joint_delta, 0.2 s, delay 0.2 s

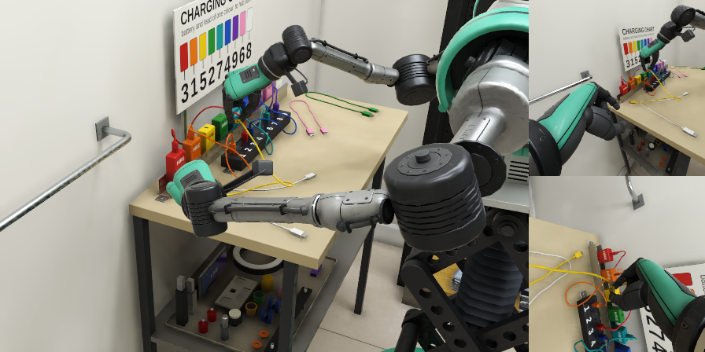R joints 44 15 -44 97 16 -78 -1, 567 -31 157, 27 -29 -92, 75 66 2, 1, tips 15 36 124, 16 59 126, 7 45 63, -10 43 56, -22 42 51. L joints 26 84 -45 97 163 -41 -69, 455 296 163, 6 -62 -78, -79 45 -42, 15, tips 15 -26 124, 15 -68 125, 6 -43 74, -10 -40 66, -21 -39 59. Torso joints 309. Base. Camera 15 1126 744, 33 -80 -50, -91 -40 4

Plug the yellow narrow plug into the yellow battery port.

R519469518452461456643499t502510497i502488496m500500501r500500500l501500500 L500499500500499501500501t500500500i499500500m500500499r500500500l501500499 B500500500
